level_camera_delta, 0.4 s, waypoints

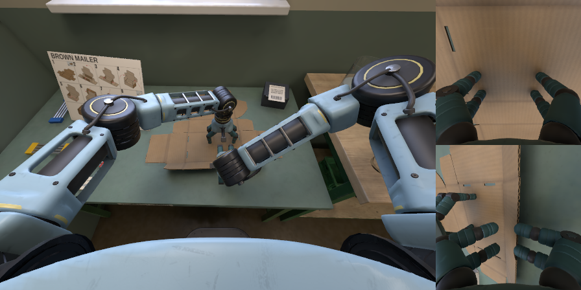R 27 524 255, -2 88 47, 3 47 -88, 20, tips 19 -21 109, 19 15 106, -19 16 106, -19 -21 109. L 17 562 401, 0 100 5, -100 0 -2, 87, tips 17 52 131, 19 -51 130, -19 -48 132, -19 48 132. Base. Head 0 57. Camera 579, 0 84 54, 100 0 0

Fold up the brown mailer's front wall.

R501505489501501500505t500500500i500505505m500502505r500500500 L499513498500500500485t501497501i500503501m500500500r500500500 B500500500 E500500
